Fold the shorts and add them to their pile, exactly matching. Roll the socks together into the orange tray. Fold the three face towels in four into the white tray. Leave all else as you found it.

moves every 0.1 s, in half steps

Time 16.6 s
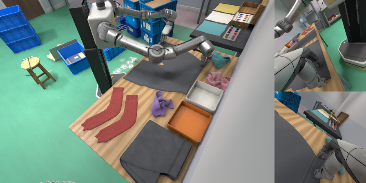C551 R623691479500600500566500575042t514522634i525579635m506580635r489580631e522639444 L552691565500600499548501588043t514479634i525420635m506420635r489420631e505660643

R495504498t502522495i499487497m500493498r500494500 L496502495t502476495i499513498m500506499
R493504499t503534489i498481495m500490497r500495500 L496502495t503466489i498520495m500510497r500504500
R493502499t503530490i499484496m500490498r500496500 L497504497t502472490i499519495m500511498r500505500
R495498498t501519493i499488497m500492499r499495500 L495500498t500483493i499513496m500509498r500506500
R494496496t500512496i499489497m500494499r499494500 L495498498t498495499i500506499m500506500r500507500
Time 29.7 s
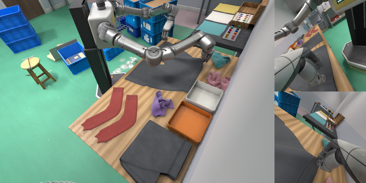C551 R617678471500600500567500574000t519550631i523565637m506560636r489553631e517634433 L553678558499600497545503589028t515471634i525427636m507427636r489427632e510654639

Rt503525487 L508514508t499504500i500496500m500496500r500496500
Rt503525487 L508512508t500501500i500499500m500499500r500499500
Rt503525487 L507510506500498500500t499504500i500496500m500496500r500496500
Rt503525487 L507510506t500501500i500499500m500499500r500499500
Rt503525487 L505508507t499504500i500496500m500496500r500496500
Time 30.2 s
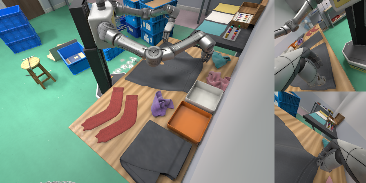C551 R617678471500600500567500574000t519550631i523565637m506560636r489553631e517634433 L556682560498600497544503590036t514475634i525423636m507423636r489422632e509655639

Rt503525487 L504508505t500501500i500499500m500499500r500499500
Rt503525487 L503506503t499504500i500496500m500496500r500496500
Rt503525487 L502504504t499506500i500494500m500494500r500494500
Rt503525487 Lt498509500i500491500m500491500r500491500
Rt503525487 Lt498511500i500490500m500490500r500490500
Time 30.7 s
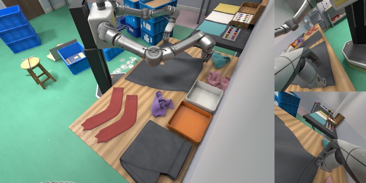C551 R617678471500600500567500574000t519550631i523565637m506560636r489553631e517634433 L557684560498600497544503590051t513482634i525415636m507415636r489415632e509656639

Rt503525487 Lt499509500i500491500m500491500r500491500
Rt503525487
Rt503525487
Rt503525487 L498500501
Rt503525487 L498504501499508498500
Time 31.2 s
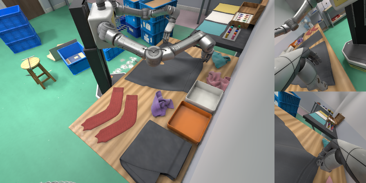C551 R617678471500600500567500574000t519550631i523565637m506560636r489553631e517634433 L557684560498600497544503590068t512491634i525407636m507406636r489406632e509656639

Rt503525487 L499510503499516498500
Rt503525487 L499514503500522500500
Rt503525487 L501516502500522500500
Rt503525487 L501516502500520500500
Rt503525487 L499516503500514500500
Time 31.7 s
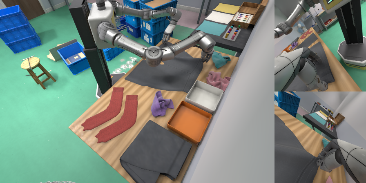C551 R617678471500600500567500574000t519550631i523565637m506560636r489553631e517634433 L557688561498600497558503581068t512491634i525407636m507406636r489406632e511655635

Rt503525487 L497514503500508500500
Rt503525487 L497512503
Rt503525487 L498510501
Rt503525487 L498510501
Rt503525487 L498508501
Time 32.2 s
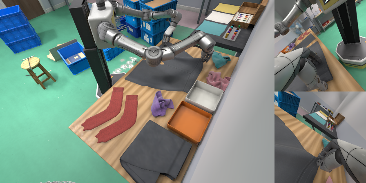C551 R617678471500600500567500574000t519550631i523565637m506560636r489553631e517634433 L557691561498600497561504579068t512491634i525407636m507406636r489406632e511656633

Rt503525487 L496504502
Rt503525487
Rt503525487 L499504503
Rt503525487
Rt503525487 Lm499500500
Rt503525487 Lt500499500i500501500m500502500r500502500
Rt503525487 L496502500t500497500m500501500r500504500
Rt503525487 Lt500488500i500506500m500504500r500505500
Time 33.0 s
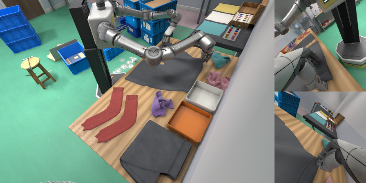C551 R617678471500600500567500574000t519550631i523565637m506560636r489553631e517634434 L557691561498600497561503579068t512491634i525407636m507406635r489407632e511657633

Rt503525487 L495502498t501476497i499512499m500507499
Rt503525487 L495502498t502474497i499513499m500507499r500503500
Rt503525487 L495504498t503467492i499520497m500513498r500505500
Rt503525487 L495502498t501480494m500511498r500506500
Rt503525487 Lt498496499i500507499m500506500r500503500
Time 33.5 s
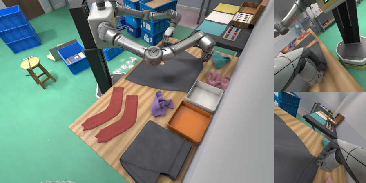C551 R617678471500600500567500574000t519550631i523565637m506560636r489553631e517634433 L557692560498600497561504579021t517459630i524424634m507419634r489414632e511657633

Rt503525487 L496500500t496516504i501496501m500499501r500503500
Rt503525487 L496500500t495525506i501489502m500495502r500500499
Rt503525487 L495500498498500501500t497517504i501493502m500499502r500504500
Rt503525487 L495500498t498510502i501492502m500498502r500501500
Rt503525487 L495502498t499505501i501498501m500502501r500503500
